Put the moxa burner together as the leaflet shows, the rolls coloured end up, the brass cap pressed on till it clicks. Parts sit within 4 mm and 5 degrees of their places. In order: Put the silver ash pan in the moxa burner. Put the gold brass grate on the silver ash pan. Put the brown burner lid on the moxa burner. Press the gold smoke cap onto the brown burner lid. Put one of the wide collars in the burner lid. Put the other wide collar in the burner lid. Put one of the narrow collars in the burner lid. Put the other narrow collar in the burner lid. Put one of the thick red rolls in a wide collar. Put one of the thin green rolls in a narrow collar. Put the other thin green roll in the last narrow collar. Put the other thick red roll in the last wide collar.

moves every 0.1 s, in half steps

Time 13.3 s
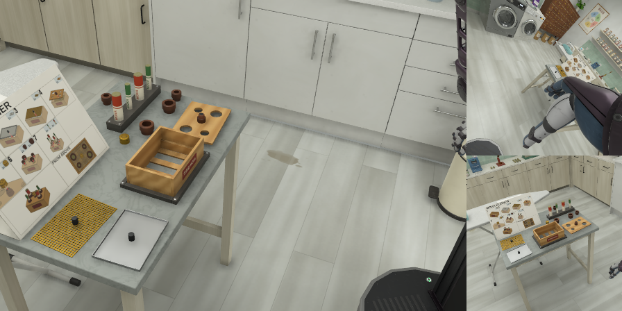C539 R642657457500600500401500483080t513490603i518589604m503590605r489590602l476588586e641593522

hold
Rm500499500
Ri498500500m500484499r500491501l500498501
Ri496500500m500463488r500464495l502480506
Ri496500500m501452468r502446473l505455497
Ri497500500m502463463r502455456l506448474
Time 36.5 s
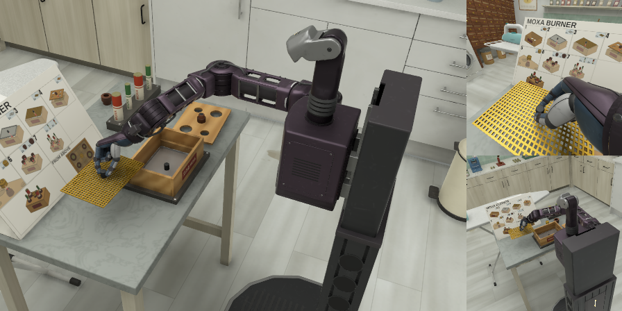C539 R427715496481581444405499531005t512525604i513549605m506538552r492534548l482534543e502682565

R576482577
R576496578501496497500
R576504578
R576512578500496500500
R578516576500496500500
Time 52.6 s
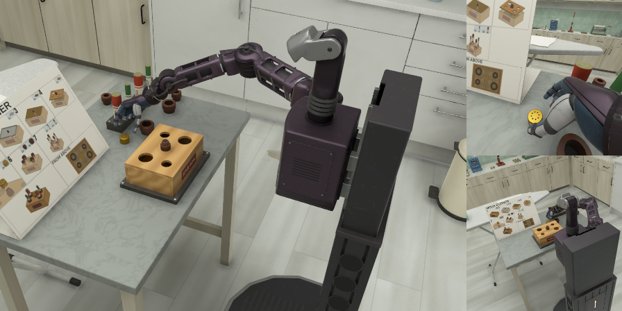C539 R425735569475581447409500542036t513506605i512572605m505536562r492534556l482533550e522681589

R499542483i501496500
R498536486t500502500i500496500
R498526490t500502500i500495500
R499518492i500495500
R500508496t500503500i500495500
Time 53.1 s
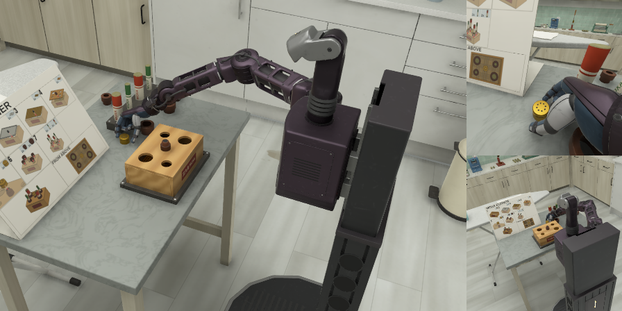C539 R425742567475581447409500541029t512509605i512566605m505536562r492534556l482533550e520685587

Ri500495500
Rt500504500i500495500
Rt500504500i500494500
Rt500504500i500494500
Rt500505500i500494500
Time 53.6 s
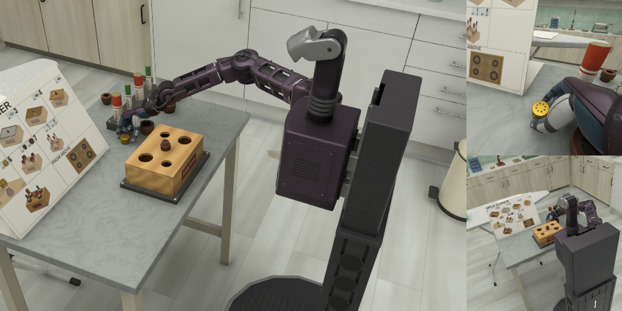C539 R425743567475581447409500542020t512514605i513558606m505536562r492534556l482533550e520685587

Rt500505500i500494500
Rt500506500i500494500
Rt501507499i501493498
Rt501518496i503482494m500500498r500500498l500500498
Rt503528491i505473488m500500497
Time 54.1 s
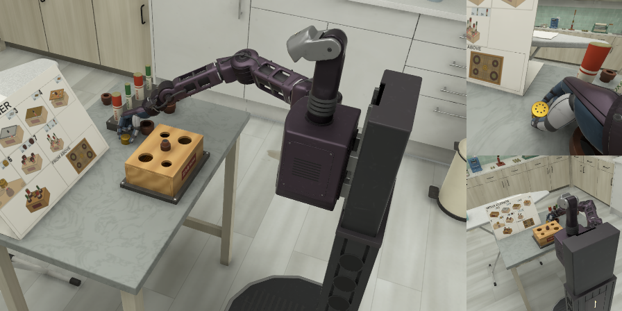C539 R425743567475581447409500542016t513517605i513555606m505537561r492534555l482533549e520685587

Rt503531489i505472487r500500497l501500498
Rt503532489i506470486m500500497l501501498
R501492497t503531489m500500497r500500498
R503482497r500500498l500500498
R508462492m500500497r500500498l500500498
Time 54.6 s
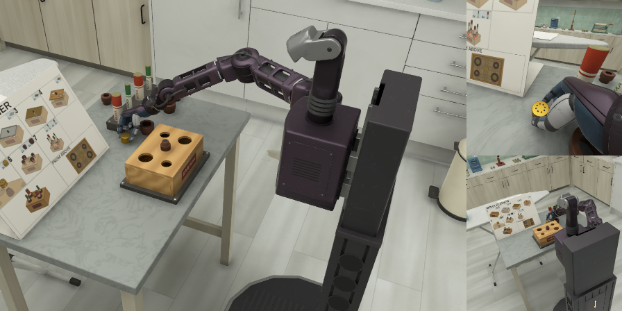C539 R425741567475581447409500542015t513518605i512555605m505537557r492534551l483533546e520684587

R515440483
R522418475i506470486m500500498r500500498l500500498
R531404470m500500498r500500498e526414511
R537398465
R543398458
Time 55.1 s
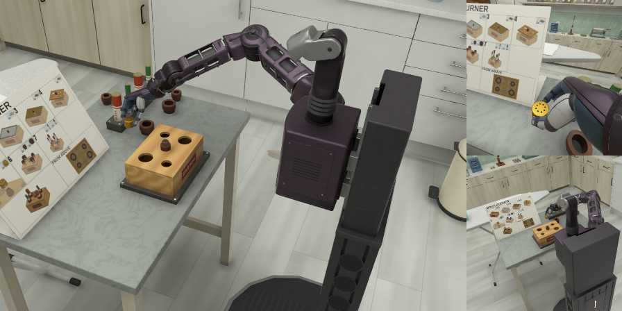C539 R431719561475581447409499542015t513518605i512555606m505537554r492533549l482533544e525666589

R553408450m500501499r499501499l500501499e541440511
R561424439e547456515
R573448430e546470516
R578470424
R581494420r500501499l500501499
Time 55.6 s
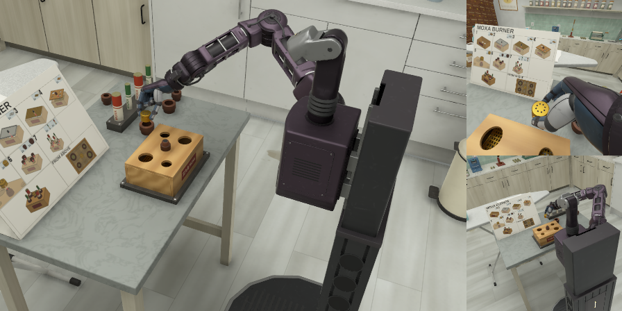C539 R448705545475581447409499542015t513518605i512555606m505538553r491534548l482534543e536655593

R581512420
R570526434
R551530450
R529524470
R513514486
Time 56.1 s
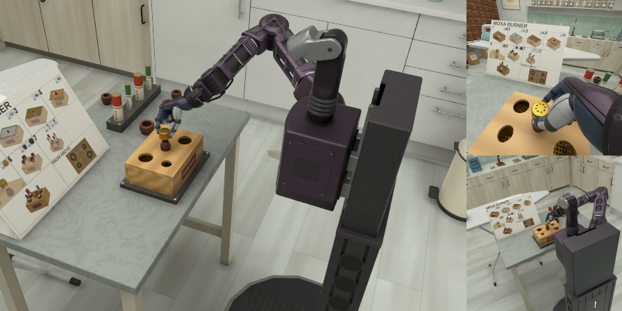C539 R461711533475581447409499542015t513518605i512555606m505538553r492535547l482535542e538660595

R504504494
hold
hold
R499502498
R501506497
R501514497
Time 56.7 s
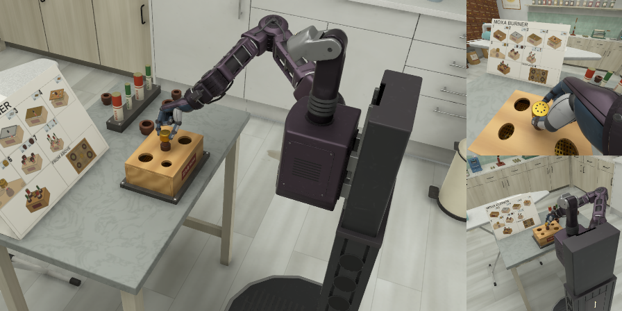C539 R461712533475581447409500542015t513518605i512555606m505538553r492535547l482535542e537661595

R501518497
R499520498
R501520497
R501516497e495506498
R501510497
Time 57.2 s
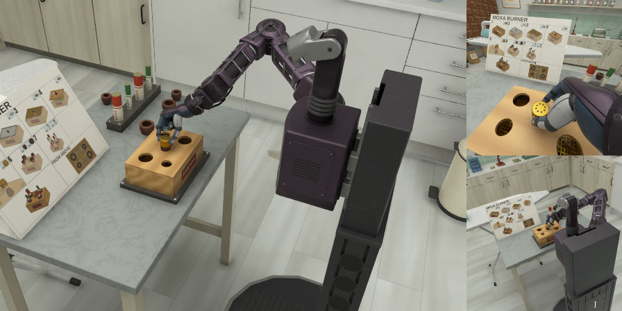C539 R461717533475581447409500542015t513518605i512555605m505538553r492535547l482535542e536664595

R501506497
R501510497
R499512498
R499514498
R499514498t501530489r500501500
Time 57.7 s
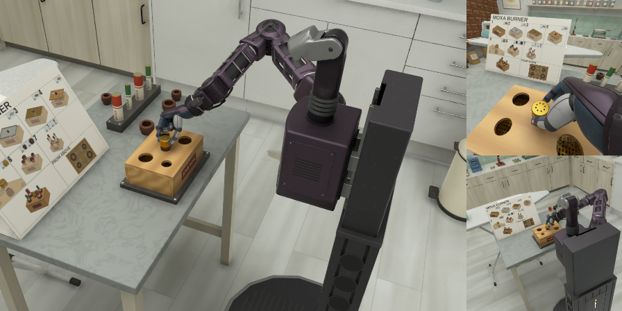C539 R461717533475581446409499541015t514518605i513555605m505538553r492535547l482535542e536664595

hold
R500512496
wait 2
R500500496
R501490497500500500500
R498490496
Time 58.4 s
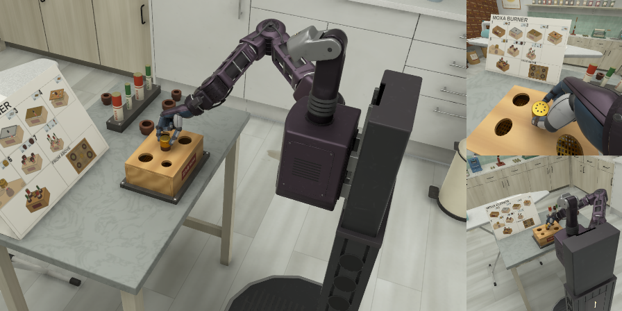C539 R461717533475581446409499542015t513518605i512555606m505538553r492536547l482535542e537664595

R501492497
R501494497
hold
hold
hold
R501502497
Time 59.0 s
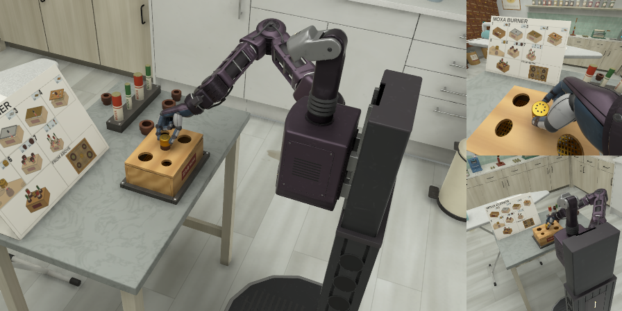C539 R461716533475581446409499542015t512518605i512555606m505538553r492536547l482535542e537664595

R501504497
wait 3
Rt500516496i503483495
R501496497t500499500i500499500
R501494497t500498500i500502500
R502492499t500496500i500504500
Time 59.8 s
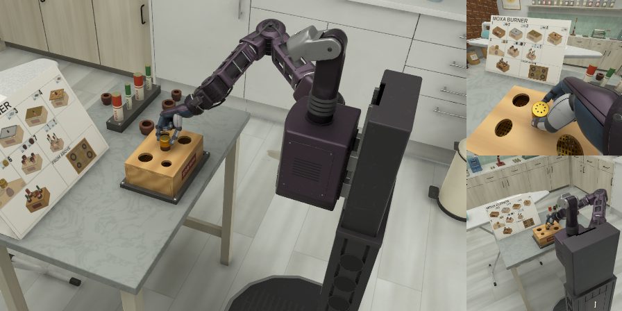C539 R461716533475581446409499542019t512516605i512557606m505538553r492536547l482535542e537664595

R502488506t500492499i500510499m500500502r500500501l500499501
R504486514500502500500t501481499i501522499m500500505r500499504l500498504
R501474532498506501500t500481499i500523499r500499503l500499503
R496464552498510501500t500487500i500516500m500500505r500499505l501498503
R487460573496514502500t500496500i500506500m500499504r500500503l501499504e546480511
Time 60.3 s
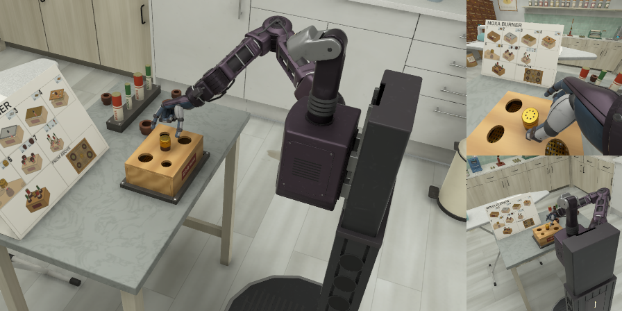C539 R461711539472580447411499545050t512496604i512582605m505537558r492535551l482534546e542661597

R477466585494520502500m500499504e541486511
R472476594493524503500r500500502e535500511
R471488595493526503500e526508511
R470510593495524504500l500500501e517518510
R472530588495524504500r500499501e508528510
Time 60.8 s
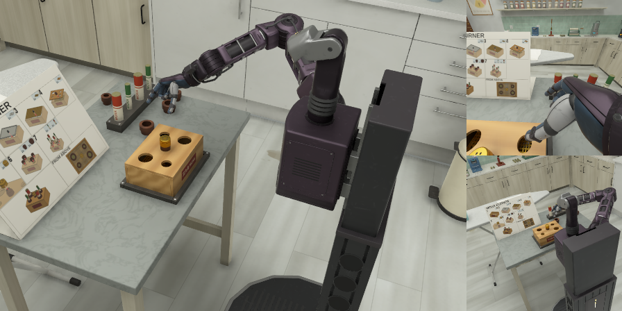C539 R454706562460576448421500561050t512497604i513582606m505536562r492535554l482533549e550661600

R475556580495522504500e499542509
R478568572497520503500e497546508
R481578564497516503500r500500501e492550506
R483580557497514503500e486554504
R486572545499512503500e493550503
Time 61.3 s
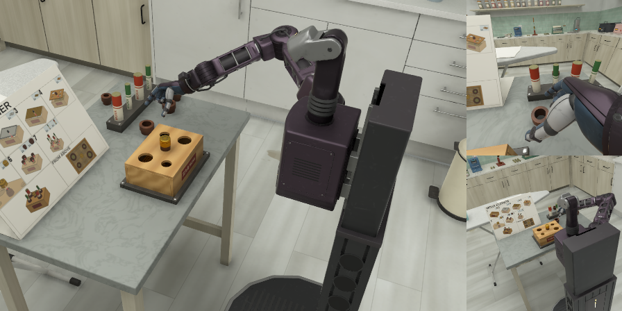C539 R448724581451573452431501573050t512497604i513582606m505536562r492534555l482533550e548672601

R492556532499510503500e489540500
R495532515
R500510504501504502500
hold
hold
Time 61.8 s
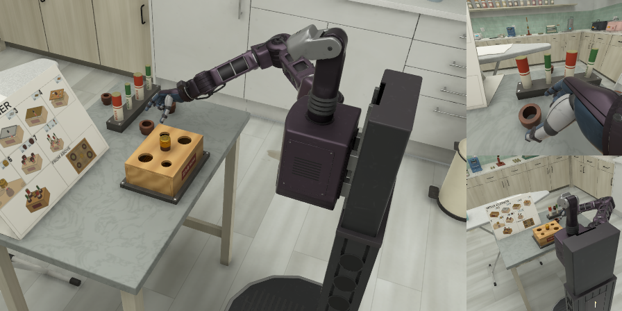C539 R447731586447572455435500576050t512497604i513582606m505536562r492534556l482533550e547678601

R499498498
R493506494t500506500i500496500
R485520485
R478528479t500506500i500496500
R478530479t500505500i500496500
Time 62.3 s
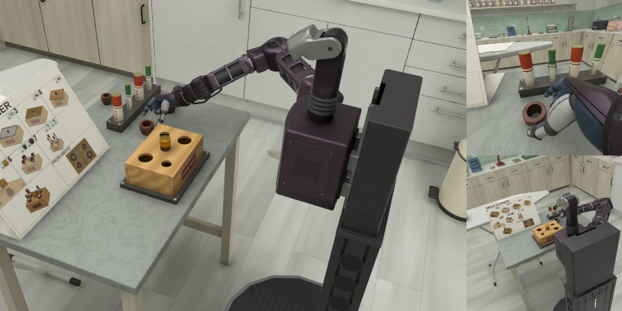C539 R444735583447572455435500576042t513503604i513578606m505536562r492534556l482533550e544680600

R482524484t500505500i500496500
R490518487t500505500i500496500
R493510490t500504500i500496500
Rt500504500i500496500
Rt500503500i500496500
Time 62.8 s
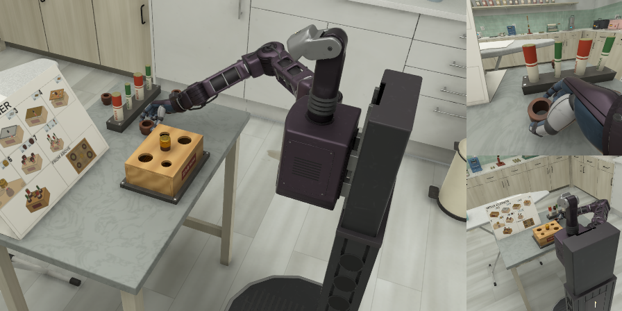C539 R441739581447572455435500576032t512509604i513571606m505536562r492534556l482533550e540684599

Rt500504500i500496500
Rt500504500i500496500
Ri500496500
Rt500501500i500498500
Rt500505500i500494500m500500499r500500499l500500499
Rt501510499i501490499m500500497r500500497l501500498
Rt501512499i501489499
Rt501513498i501487498m500500497l501500498
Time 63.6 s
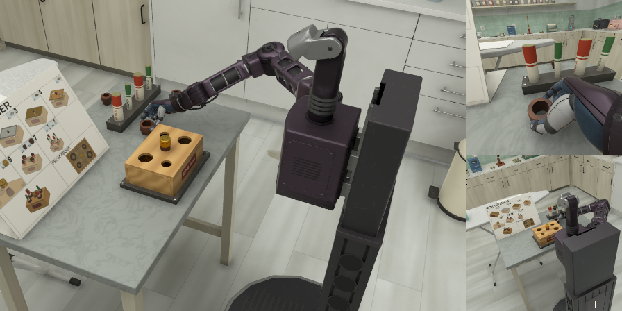C539 R441739581447572455435500576027t513512605i513568606m505537559r492534553l483533548e540684599

R501496497t501514498m500500497r500500498l500500498
R501488497r500500498
R503476497500498500500m500500497r500500498l500500498
R509456490500494500500
R517438480500490500500m500500498r500500498l500501498
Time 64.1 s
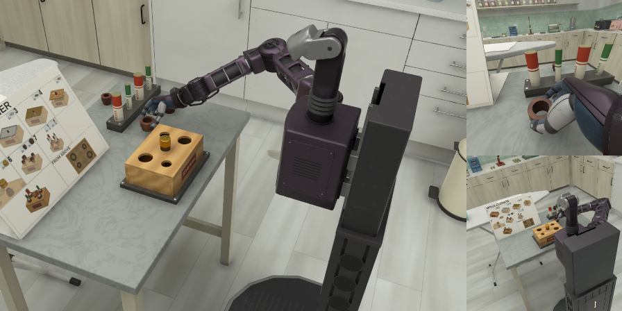C539 R442733580448572453433500574027t513513604i512567605m505537555r492534551l482533545e541681600

R525420468500486500500m500500498r500500498e529440507
R534410462500484500500e533434506
R538408456500480500500m500501498r500501498l500501499
R544414449500476500500
R552432439500470500500
